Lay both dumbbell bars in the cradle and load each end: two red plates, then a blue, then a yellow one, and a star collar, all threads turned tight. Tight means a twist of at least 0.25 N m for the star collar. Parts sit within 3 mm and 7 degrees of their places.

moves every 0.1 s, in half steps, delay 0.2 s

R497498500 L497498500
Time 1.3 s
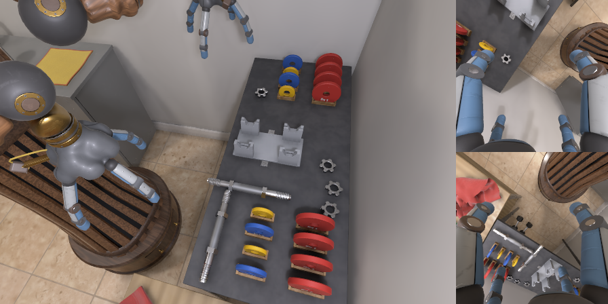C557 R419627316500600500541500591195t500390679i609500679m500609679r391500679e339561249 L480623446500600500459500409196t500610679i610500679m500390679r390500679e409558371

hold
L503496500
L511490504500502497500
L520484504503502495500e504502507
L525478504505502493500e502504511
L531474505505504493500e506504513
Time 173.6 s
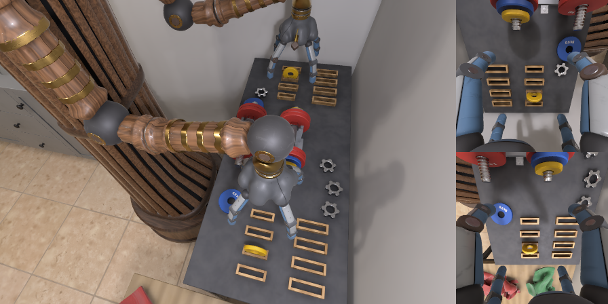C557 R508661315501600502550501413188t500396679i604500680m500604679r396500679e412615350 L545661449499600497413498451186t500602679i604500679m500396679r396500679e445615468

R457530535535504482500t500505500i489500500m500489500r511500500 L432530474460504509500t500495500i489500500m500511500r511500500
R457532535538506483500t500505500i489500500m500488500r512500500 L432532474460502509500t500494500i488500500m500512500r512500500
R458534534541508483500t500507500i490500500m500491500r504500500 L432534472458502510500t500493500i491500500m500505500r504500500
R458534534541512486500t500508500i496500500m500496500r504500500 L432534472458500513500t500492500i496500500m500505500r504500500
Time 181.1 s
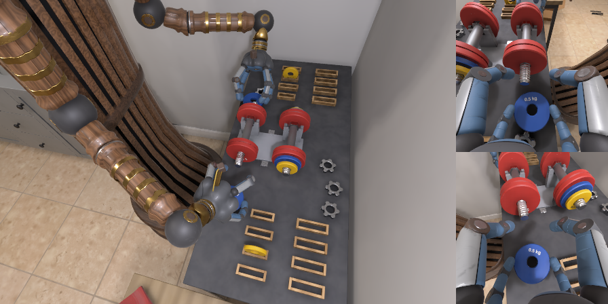C557 R485685337534567566541552425109t500439679i561500679m504567679r433497679e386615360 L505685432480567428419447473109t500561679i561500679m504433679r433504679e417615477

R498472501494488490500m479459487r542521487 L493462504498510489500m478540487
R498474501487474477500m478458486r543522486 L488454508495522476500m478541487r543478486
R497486500478454460500m477457486r544523486 L482450510491540457500m477542486r544477485
R497498500471440449500r544523485 L478450514488554444500m476543486r545476485
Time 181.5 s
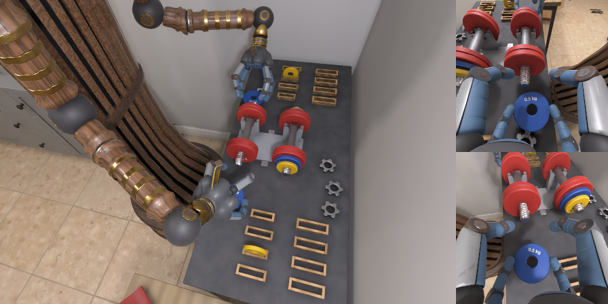C557 R485682337534567566546549426108t500439679i561500679m504566679r433496679e386615360 L505681432480567428417450476109t500561679i561500679m504433679r433504679e416615477

R499504498468434443500m476456485r545524485 L473450515486562438500m476544485r545476484
R499506498470432441500m476455485r546525484 L475452517486562435500r546475484
R498508501470432441500m475455484r547525484 L475454520484564434500m475545484r547475483
R497506500468432440500m475454483r547526483 L482460521484564434500m474546483r547474483e483494523
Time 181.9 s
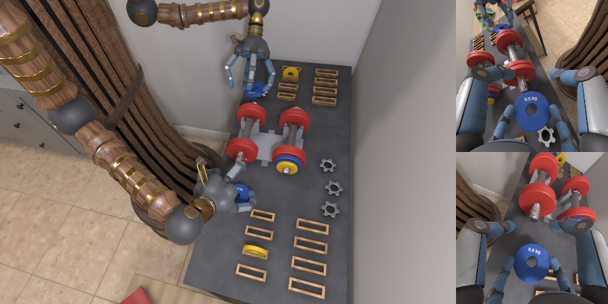C557 R484681337531568566584513448107t500439679i561500679m504566679r433495679e386615359 L501671435480568430402486513108t500561679i561500679m504433679r434504679e410614479

R497506500468430440500m474454483 L494474524486564435500m474547483r547473483
R498506501471430440500m473455483 L508492527486564435500m473547483
R498508501473432442500r547531482 L518514521487564437500m473546482r546471483
R499506498474434443500m472457482r546534482 L526532512487564440500m472544482
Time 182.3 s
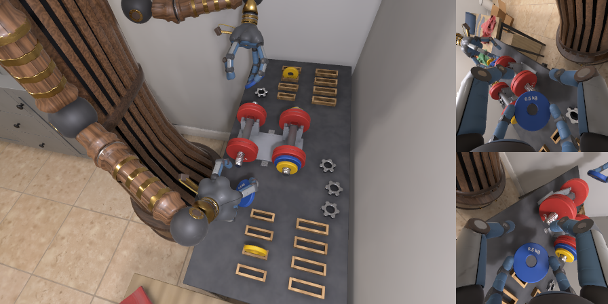C557 R484683337527570566593465499105t500439679i561500679m504564679r434492679e387616357 L497663439481570431425535556107t500561679i562500679m503435679r434507679e406613484

R499506498474434443500m472457482r545537482 L527542506487562440500m472543482r545465483
R497506500477434443500m472457482r543541482 L524546503487560440500m472542482r543462483
R496506501478434445500m474458482r540546483 L523546501488560441500m473542482r541458483
R497504500478434445500r534552485 L523546501490560440500r536452485
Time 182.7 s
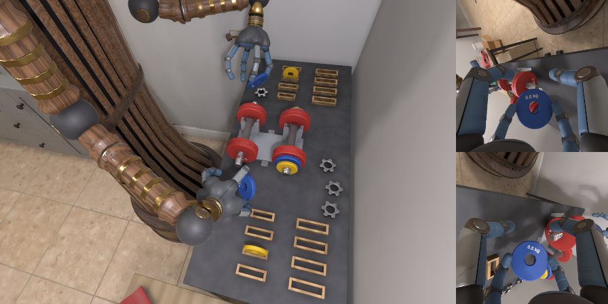C557 R484686337524572566558435550103t500439679i561500679m500562679r441482677e388616356 L503670442480571432481565574103t500561679i561500679m501438679r440517678e412614484

R497504500478434445500m483457483r527556488 L524544500488560441500m480543482r529447488
R497506500481434445500m486455483r523556490 L523546501488560441500r524447489
R500508503484436448500m496455483r507555496 L523546499490558443500m490544482r512447494
R501512510486448457500m502455484r495555500 L513542491492548454500m500545483r497448500
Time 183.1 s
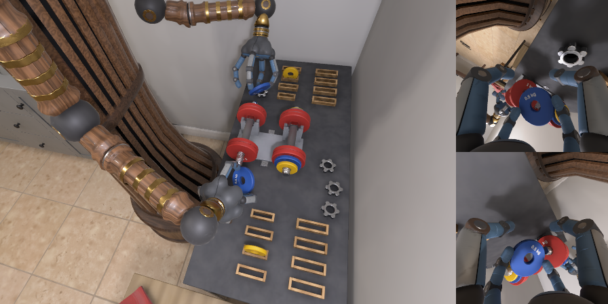C557 R484688337520573565497434575106t500439679i561500679m482564679r465474669e389616355 L508681442480573434542567561105t500561679i562500679m484437679r462527670e418615483

R500514516488462468500m505455485r488555503 L508536485494532468500m505546485r490448504
R500512518494480484500m506455485r482556505 L500522484497516481500m508546485r482447507
R502508514m505455484r479557505 L495510488m508546485r479447506
Rm502456484r481557503 Lm506545485r478446505
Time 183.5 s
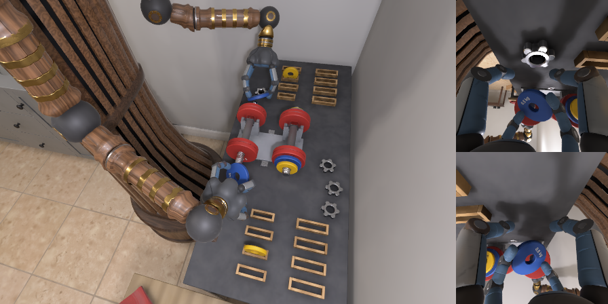C557 R484691339518574565448451570106t500439679i561500679m482564679r469474667e390616354 L512691440481574435580550534106t500561679i562500679m476435678r471526666e423615482

Rm497460484r489557500 L497498497m502542484r484445502
Rm491466485r502551497 Lm497537485r495448500
R497496500500500497500m486475488r518536495 Lm492530487r510457497
Rm493506502r522509497 Lm488518492r526472495
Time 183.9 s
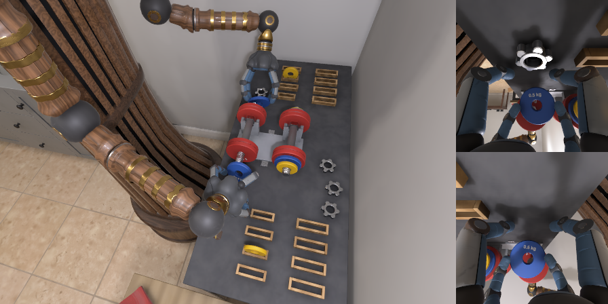C557 R485693341517575564446453569089t500439679i561500679m506548677r422496679e390616354 L511693439482575436582547532093t500561679i561500679m501449678r428514678e422615482

Rm506529511r506481503 Lm487497501r529492497
Rm507534512r501475504 Lm488490506r525503499
Rm506526507r498477503 Lm500471511r516507499
Lm506468510r513510500
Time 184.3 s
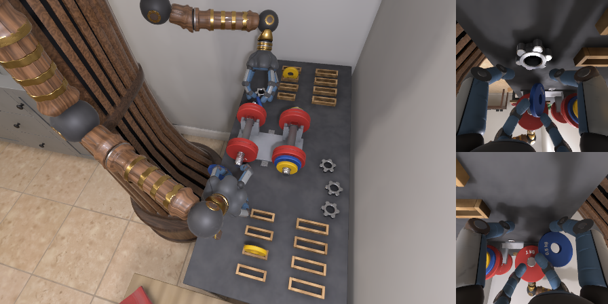C557 R485692341518574564445453569077t500439679i561500679m494535672r441525676e389616354 L512692439483574435582547533065t500561679i561500679m496477666r434472676e422615482

Rr499495500 Lm508473507r511512501
Lm505485503r509514502
Lr507511501
Lr502508501
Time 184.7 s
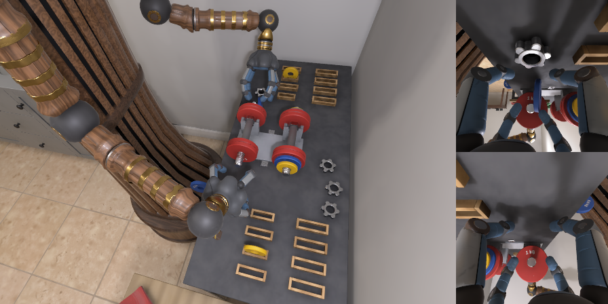C557 R485692341518574564445453569102t500439679i561500679m500560679r439502679e389616354 L512692438483574435582547532096t500561679i561500679m498445678r443480676e422615482

Lr496510501
Lm500499500r491509502
hold
Lr493503501
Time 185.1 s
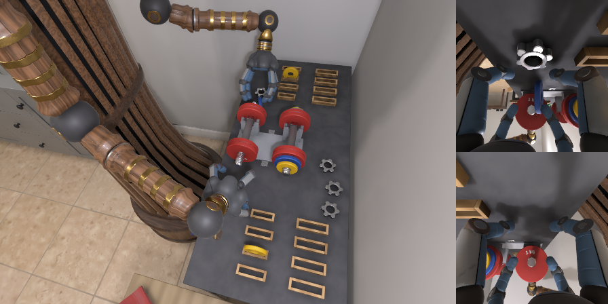C557 R485692341518574564445453569102t500439679i561500679m500561679r439500679e389616354 L511692439483574435582547532102t500561679i561500679m500440679r448493678e422615482

Lr497501500
hold
hold
hold
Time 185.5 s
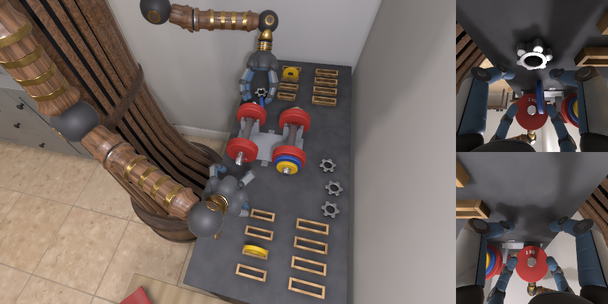C557 R485692341518574564445453569102t500439679i561500679m500561679r439500679e389616354 L511692439483574436582547532103t500561679i561500679m500439679r439500679e422615482

hold
hold
hold
hold
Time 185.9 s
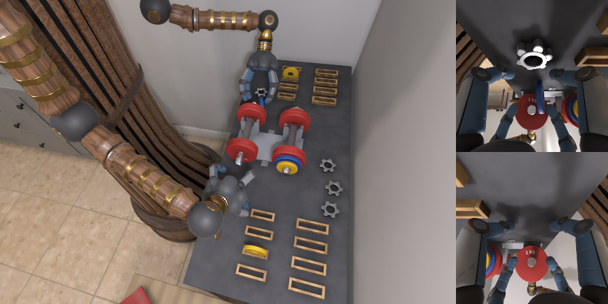C557 R485692341518574564445453569102t500439679i561500679m500561679r439500679e389616354 L511692439483574436582547532103t500561679i561500679m500439679r439500679e422615482

hold
hold
hold
hold
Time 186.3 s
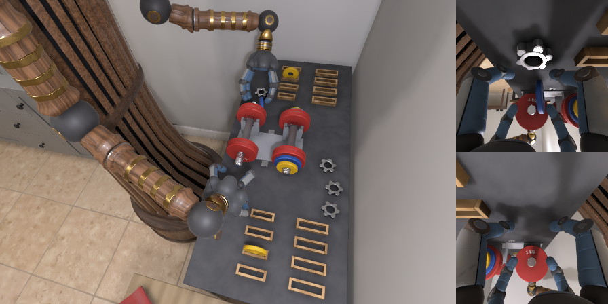C557 R485692341518574564445453569102t500439679i561500679m500561679r439500679e389616354 L511692439483574436582547532103t500561679i561500679m500439679r439500679e422615482

hold
hold
L501494502t500498500i498500500m500502500r502500500
L505488506t500493500i493500500m500508500r507500500
